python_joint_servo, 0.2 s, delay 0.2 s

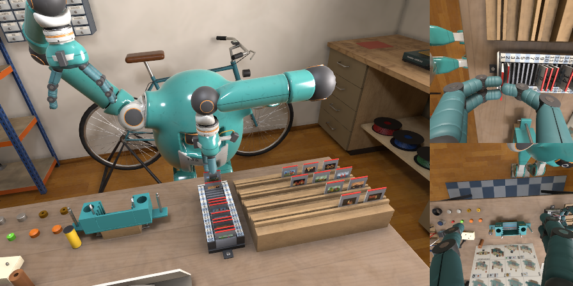R joints 45 143 22 93 -32 115 123, 311 -310 324, 0 0 -100, 0 100 0, 126, tips 0 -75 146, 12 74 147, -12 74 147. L joints 141 48 -81 109 -64 87 91, 395 -3 83, 0 0 -100, 100 -2 0, 0, tips 0 8 128, 12 -7 130, -12 -7 130. Torso joints 352. Base. Camera 1010 -64 598, -83 11 -55, 17 98 -6
right.servo_j([0.792, 2.488, 0.385, 1.619, -0.551, 2.007, 2.153])
right.gripper.move(0.126)
right.move_thumb(0.000, -0.075, 0.146)
right.move_index(0.012, 0.074, 0.147)
right.move_middle(-0.012, 0.074, 0.147)
left.servo_j([2.458, 0.832, -1.407, 1.910, -1.122, 1.519, 1.584])
left.gripper.move(0.000)
left.move_thumb(0.000, 0.008, 0.128)
left.move_index(0.012, -0.007, 0.130)
left.move_middle(-0.012, -0.007, 0.130)
torso.move(0.352)
base.move(0.000, 0.000, 0.000)

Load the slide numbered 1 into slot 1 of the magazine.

left.servo_j([2.434, 0.829, -1.421, 1.929, -1.151, 1.495, 1.595])
left.move_thumb(0.000, -0.002, 0.122)
left.move_index(0.012, 0.002, 0.125)
left.move_middle(-0.012, 0.002, 0.125)
